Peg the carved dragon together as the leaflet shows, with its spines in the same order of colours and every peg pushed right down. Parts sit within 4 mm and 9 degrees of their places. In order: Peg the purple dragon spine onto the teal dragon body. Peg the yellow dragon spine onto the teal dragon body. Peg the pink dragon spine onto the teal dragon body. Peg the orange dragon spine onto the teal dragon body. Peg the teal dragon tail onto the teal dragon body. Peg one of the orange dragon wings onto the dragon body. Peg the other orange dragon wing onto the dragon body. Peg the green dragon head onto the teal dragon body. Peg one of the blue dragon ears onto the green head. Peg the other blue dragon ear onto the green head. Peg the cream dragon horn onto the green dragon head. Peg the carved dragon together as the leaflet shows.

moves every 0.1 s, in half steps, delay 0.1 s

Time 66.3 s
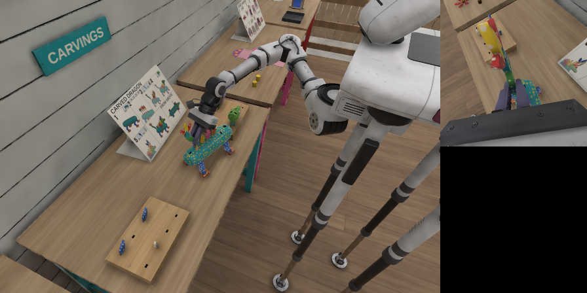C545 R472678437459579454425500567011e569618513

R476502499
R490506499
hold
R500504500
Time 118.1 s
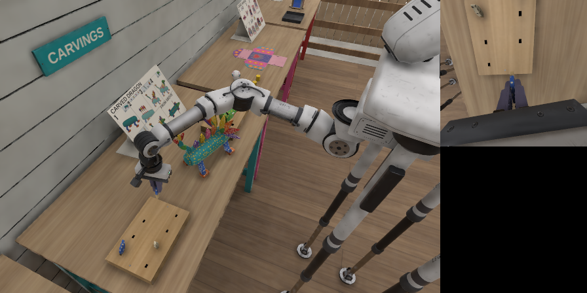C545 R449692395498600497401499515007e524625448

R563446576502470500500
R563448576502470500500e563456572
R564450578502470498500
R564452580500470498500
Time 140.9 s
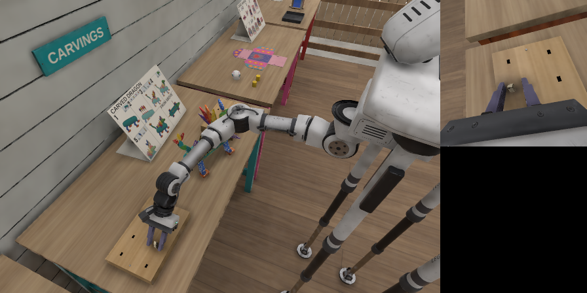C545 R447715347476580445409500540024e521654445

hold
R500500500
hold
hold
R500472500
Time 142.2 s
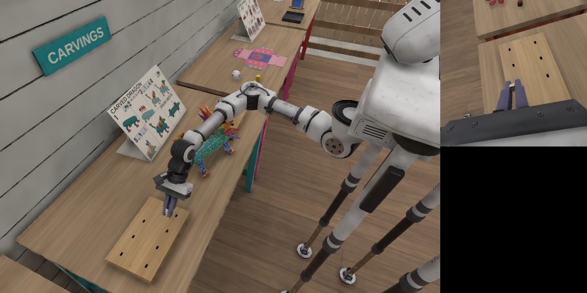C545 R459693371473580446410500544008e536641469

R546458596500506500500
R546458596500506500500
R546458596500506500500
R546458596500508498500
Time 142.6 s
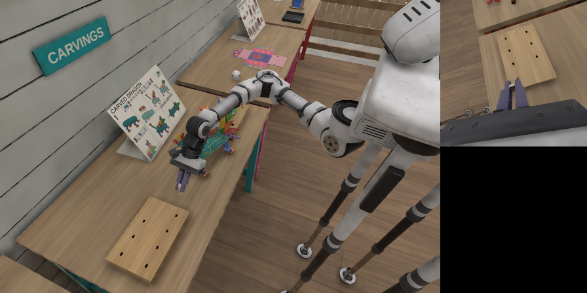C545 R469685391470579447412499548008e553637483

R546460596500508498500
R544460599502506500500
R542460599502506500500
R542460599500506500500
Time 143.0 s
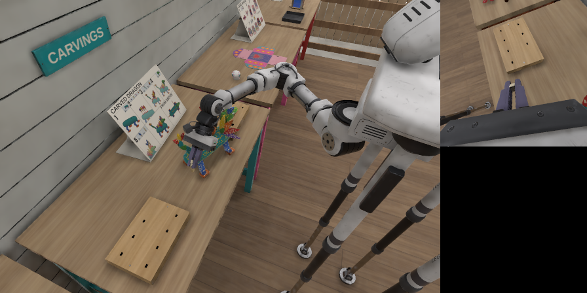C545 R478676411467580450415498553008e572635492

R542462599500508500500
R543462601500508500500
R543464601502506500500
R541464601502506500500
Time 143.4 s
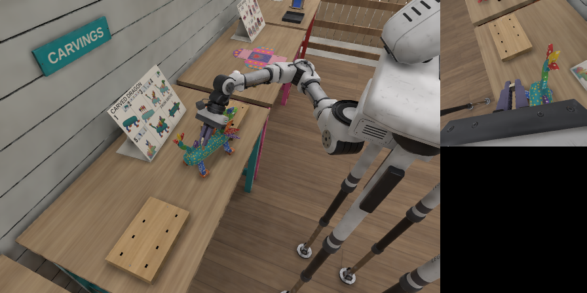C545 R488668432464580452418497557008e590634496

R538462600502506500500
R539462602500508500500
R539464602500506502500
R539464602500506502500
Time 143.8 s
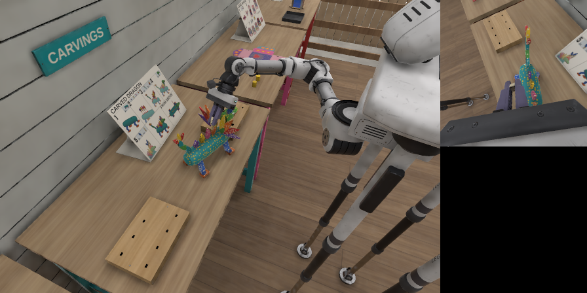C545 R496660453461580454421496561008e605635497

R540464599502506500500
R543468601500506500500
R546474598498506500500
R551490592496504499500
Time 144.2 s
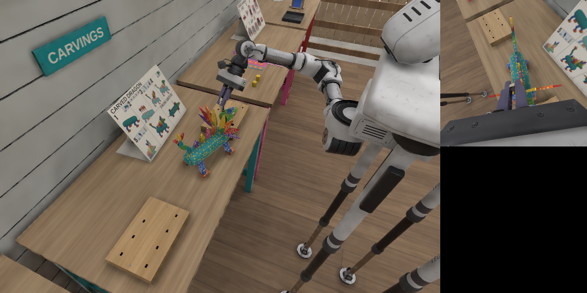C545 R505654474458579456424496565008e615635496

R556504579496504499500
R554524551496502499500
R548540524496502499500
R535542501
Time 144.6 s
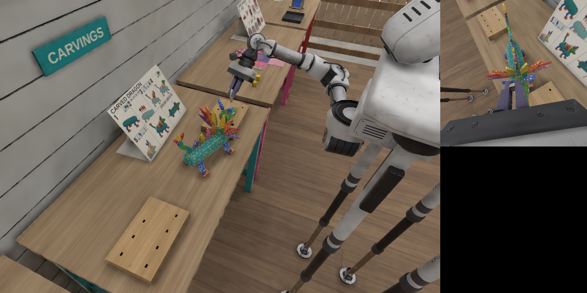C545 R516658485458578454425498566008e625641495

R521536491
R511524490
R504516497
R500510500
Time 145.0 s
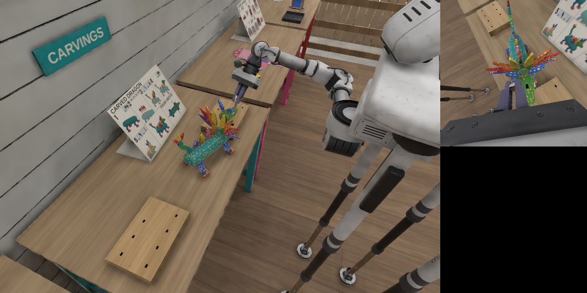C545 R519663484458578454425499566008e628644494

R500508500
hold
R500502500
R500502500
hold
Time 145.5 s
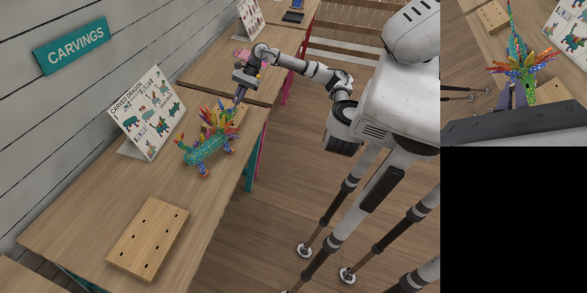C545 R519664484458578454425499566008e628645494

hold
hold
R487500510
R475498520
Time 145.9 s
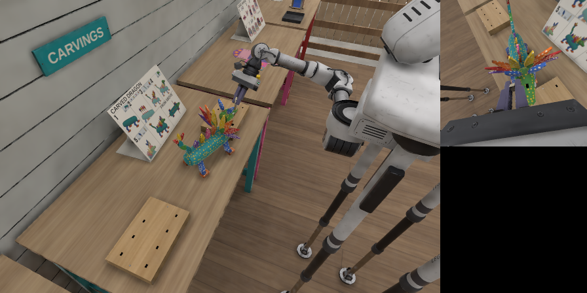C545 R519665484458578454425499566008e628645494

R471498522
R475500520
R486502512
R495506505
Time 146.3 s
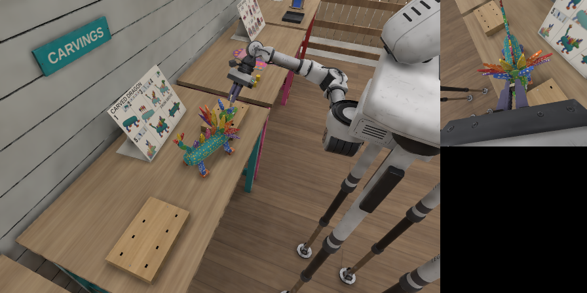C545 R514665488458578454425499566008e622644495

R500506502
R500504500
R500502500
hold
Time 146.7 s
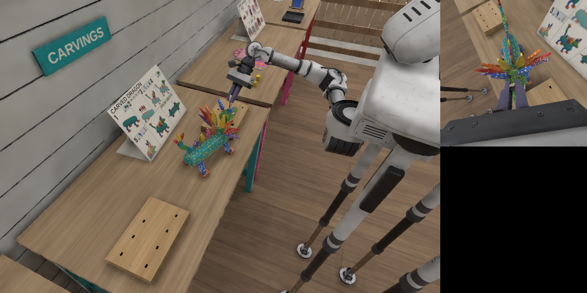C545 R514666489458578454425499566008e622645495

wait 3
R500502498
R500504498
R500508498
R500510500
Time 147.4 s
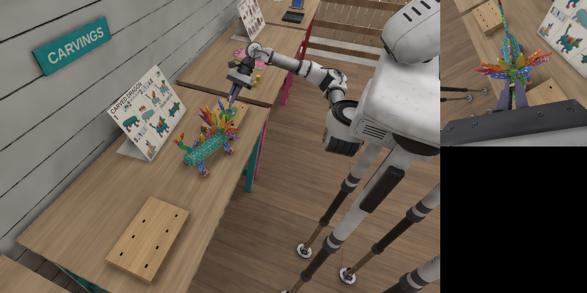C545 R514666488458578454425499566008e622645495

R498512500
R498512500
R500512498
R500512498
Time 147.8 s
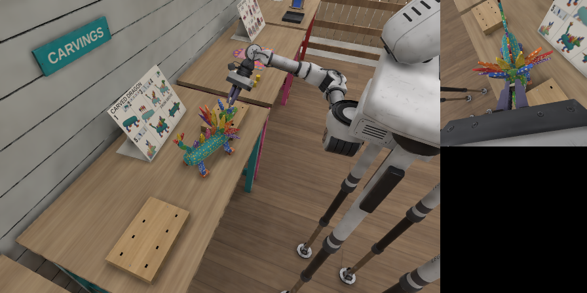C545 R513669488458578454425499566008e623647495

R500512500
R500512500
R500512500
R500512500
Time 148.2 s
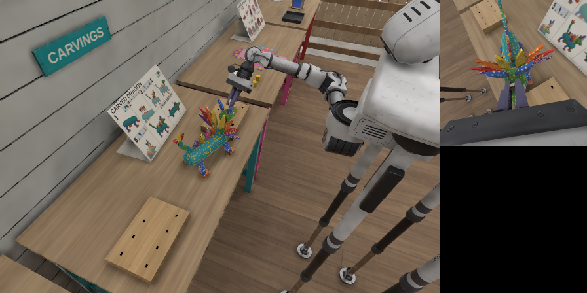C545 R513671488458578454425499566008e623648495

R500512500
R500512500
R500500500
hold
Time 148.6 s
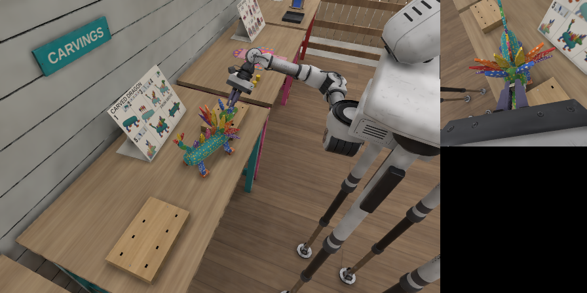C545 R514672488457578454425498566008e623649495

hold
hold
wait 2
R498500500500500500540
R498500498500500500540
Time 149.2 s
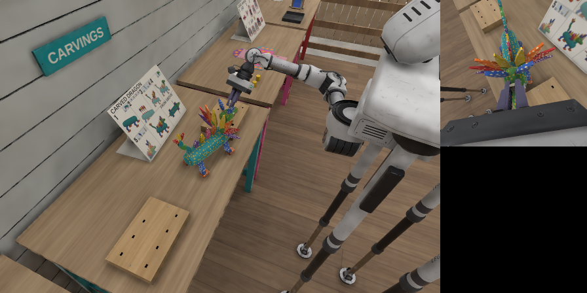C545 R513672488458578454425499566008e623648495

R500500498500500500540
R500500500500500500540
R500502500500500500540
R500500500500500500532
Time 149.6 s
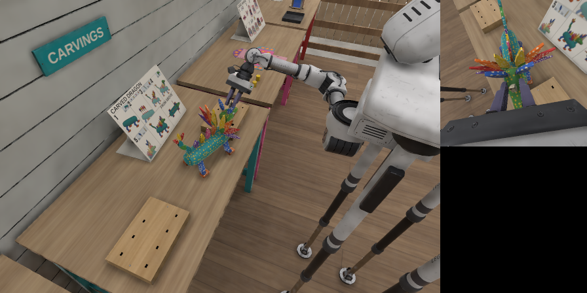C545 R513672488458578454425499566038e623648495

R500500500
hold
hold
R495494495
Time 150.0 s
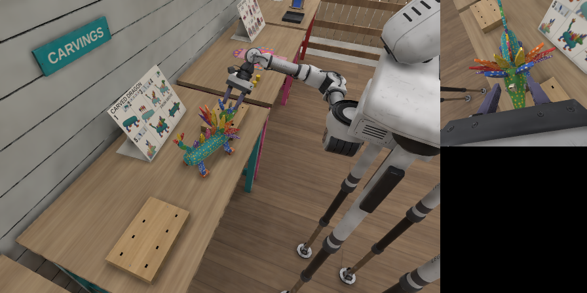C545 R513672488458578454425499566056e623648495

R491488491
R488484488
R490486489498500498500
R493492491
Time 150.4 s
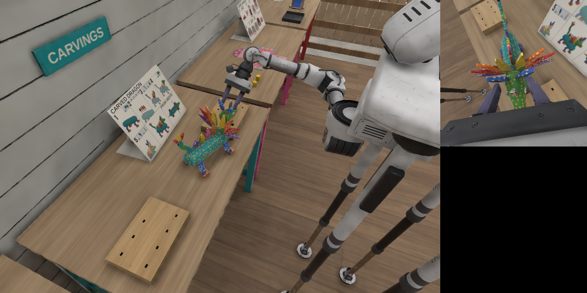C545 R511669486458578454425499566056e621647496

R493498493500500500500
R495500495
R497500496
R498500498
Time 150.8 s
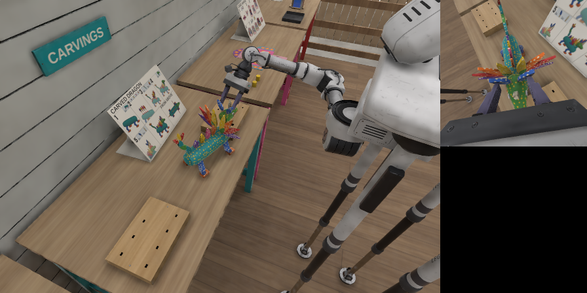C545 R510669485458578454425500566056e620646496

hold
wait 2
R502500500
R502500502
R505500503
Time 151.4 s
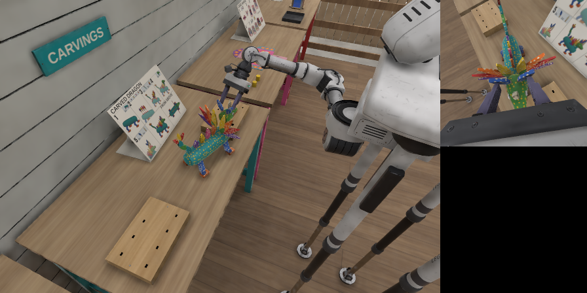C545 R510669485458578454425499566056e620646496

R505498505
R510486511
R514472516
R523460523
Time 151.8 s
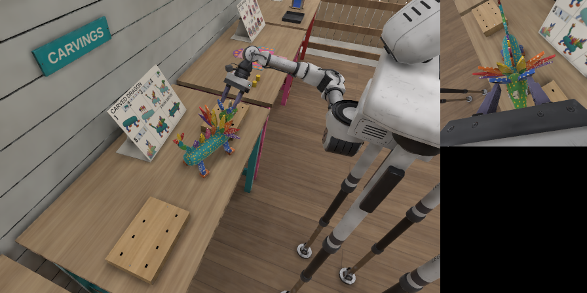C545 R512667486458578454425499566056e621645496

R536456525
R552460523
R563466519
R569472516
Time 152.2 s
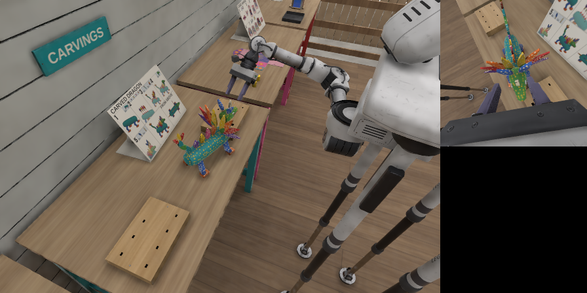C545 R520659491458578454425499566056e628642494

R564476513
R552484511
R537490507
R519494503
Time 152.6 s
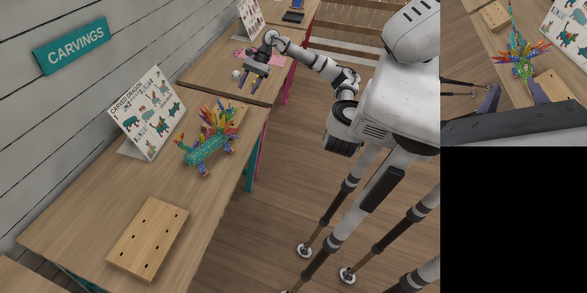C545 R533654494458578454425499566056e636642491

hold
hold
hold
hold
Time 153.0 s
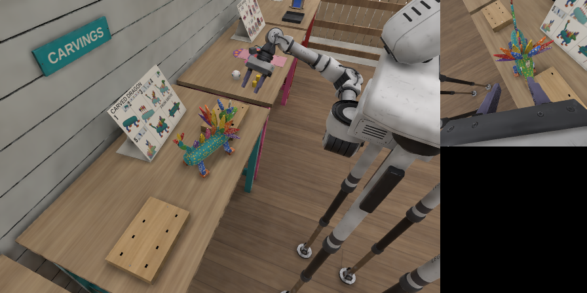C545 R534654494458578454425499566056e636642491

hold
hold
hold
hold
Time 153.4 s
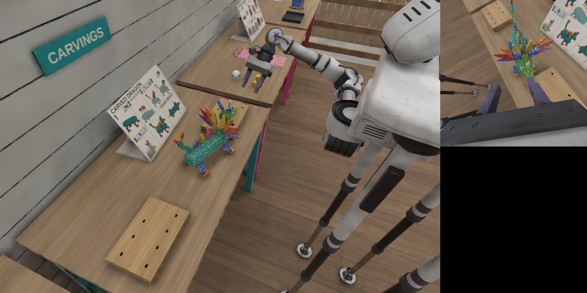C545 R534654494458578454425499566056e636642491

hold
hold
hold
hold
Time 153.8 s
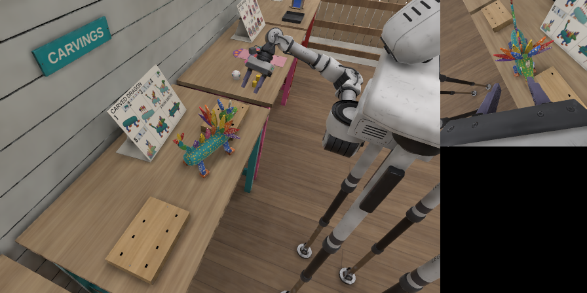C545 R534654494458578454425499566056e636642491

done
